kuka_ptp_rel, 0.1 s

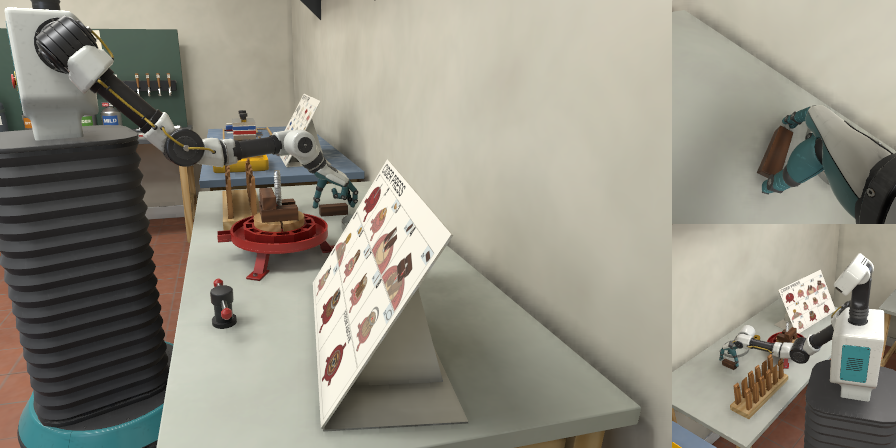R joints 38 8 57 3 -56 19, 647 -313 35, 4 13 -99, 94 -33 0, 96, tips 15 -9 124, 24 102 126, 6 103 126, -10 40 66, -21 39 60. Torso joints 370. Base. Camera -96 -1492 454, 51 80 -33, 84 -54 0

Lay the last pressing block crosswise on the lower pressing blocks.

PTP_REL {A1 -0.02, A2 0.02, A3 -0.16, A4 0.03, A5 0.18, A6 -0.02}
